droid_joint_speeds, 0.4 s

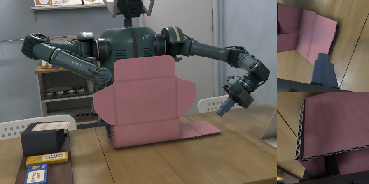R joints 105 41 -122 109 61 -56 81, 532 -184 37, 50 0 -87, 1 100 0, 9. L joints 67 53 -71 75 125 -73 11, 526 227 58, 0 -75 -66, 0 66 -75, 0. Torso joints 263. Base. Camera 1561 -309 398, -95 21 -21, 23 97 -6

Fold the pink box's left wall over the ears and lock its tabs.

[-0.07, 0.26, 0.07, 0.02, 0.08, 0.34, -0.12, 1.00, -0.02, -0.03, 0.00, 0.02, -0.02, 0.04, 0.03, 1.00, 0.000, 0.000, 0.000, 0.000]
